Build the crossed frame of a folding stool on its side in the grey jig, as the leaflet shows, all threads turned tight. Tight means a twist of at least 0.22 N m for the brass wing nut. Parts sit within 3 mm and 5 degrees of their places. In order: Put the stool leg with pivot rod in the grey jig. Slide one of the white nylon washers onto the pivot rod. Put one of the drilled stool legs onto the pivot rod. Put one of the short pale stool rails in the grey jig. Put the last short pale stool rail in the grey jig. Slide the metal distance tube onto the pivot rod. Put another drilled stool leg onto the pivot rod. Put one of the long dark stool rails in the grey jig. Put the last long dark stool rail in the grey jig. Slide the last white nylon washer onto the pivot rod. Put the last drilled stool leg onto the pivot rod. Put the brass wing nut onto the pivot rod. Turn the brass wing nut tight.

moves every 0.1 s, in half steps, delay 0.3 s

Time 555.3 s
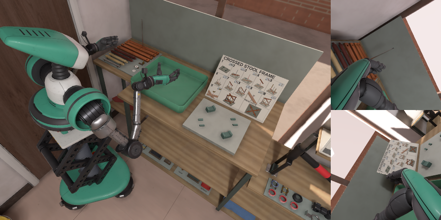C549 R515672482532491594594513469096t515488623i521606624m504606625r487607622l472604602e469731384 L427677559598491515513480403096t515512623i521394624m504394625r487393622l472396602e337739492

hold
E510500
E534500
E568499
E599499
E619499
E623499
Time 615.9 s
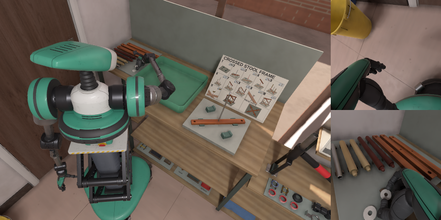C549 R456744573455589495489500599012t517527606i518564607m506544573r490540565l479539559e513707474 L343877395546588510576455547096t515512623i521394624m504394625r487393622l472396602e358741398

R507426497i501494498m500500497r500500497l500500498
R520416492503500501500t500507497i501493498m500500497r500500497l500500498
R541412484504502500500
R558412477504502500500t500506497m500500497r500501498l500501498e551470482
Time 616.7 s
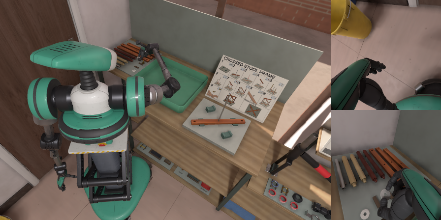C549 R464719570455589498491497600010t518528607i518563608m507544566r491540558l479540553e522700472 L343877395546588510576455547096t515512623i521394624m504394625r487393622l472396602e358741397

R569416472507500501500
R569414472506500500500r500501499l500501499
R569414472504502500500
R567416473505502502500
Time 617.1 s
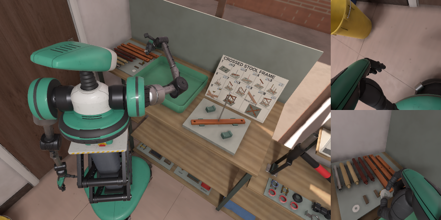C549 R477703566454589502492493599010t518528607i518563608m507544563r490541557l479541552e531693467 L343877395546588510576455547096t515512623i521394624m504394625r487393622l472396602e358741396

R567418473507500501500
R563422475506500500500
R558430477504502500500
R546444481503502501500
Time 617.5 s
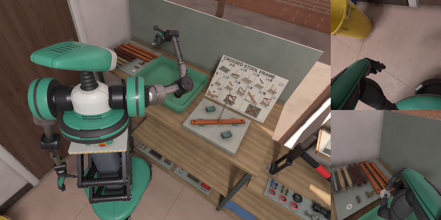C549 R493683559453588508493488599011t518528607i518563608m507545563r490542556l478542551e538687462 L343877395546588510576455547096t515512623i521394624m504394625r487393622l472396602e358741396

R535456486503500501500
R522472491
R509488496e503490497
hold
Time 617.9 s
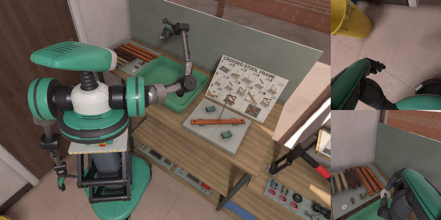C549 R505668555453588512494484599011t518528607i518563608m507545563r490542556l478542551e541682460 L343877395546588510576455547096t515512623i521394624m504394625r487393622l472396602e358741396

hold
hold
hold
hold
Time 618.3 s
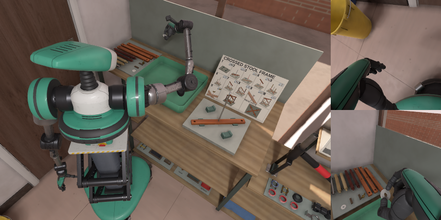C549 R508664554453587512494483598011t518528607i518563608m507545563r490542556l478542551e541680459 L343877395546588510576455547096t515512623i521394624m504394625r487393622l472396602e358741397

B498498494
B494496483
B489493470
B485490458
R504496494 B481487448
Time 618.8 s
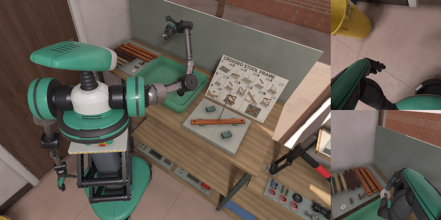C549 R509665554453587512494483598011t518528607i518563608m507545563r490542556l478542551e542680458 L343877395546588510576455547096t515512623i521394624m504394625r487393622l472396602e358741397

B478485439
B476484432
B474483426
B472482423
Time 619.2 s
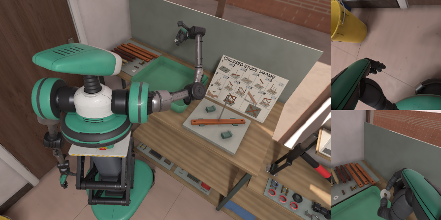C549 R531665537455587518506483598011t518528607i518563608m507545563r490542556l478542551e552680439 L347877399547588504581455537096t515512623i521394624m504394625r487393622l472396602e362741400

B471482422
B472482423
B474483427
B476484432
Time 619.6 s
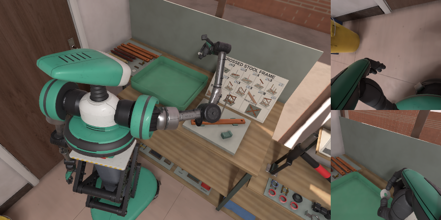C549 R565665501459587527527483595010t518529607i518563608m507545563r490542556l478542551e565680400 L356877406547588494587455519096t515512623i521394624m504394625r487393622l472396602e371741403

B478486440
B482488449
B486490460
B490493472
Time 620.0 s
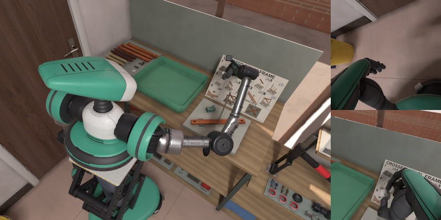C549 R589664462465587535545483588010t518529607i518563608m507545563r490542556l478542551e569680359 L365877409545588485589455502096t515512623i521394624m504394625r487393622l472396602e380741404

B495496485
hold
hold
hold
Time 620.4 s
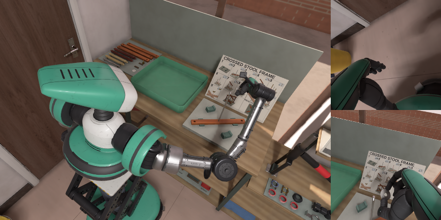C549 R601664430471587539557483580010t518529607i518563608m507545563r490542556l478542551e567680336 L372877411542588479589455488096t515512623i521394624m504394625r487393622l472396602e386741403

hold
hold
R498500504497500494500
R497500510492502486500
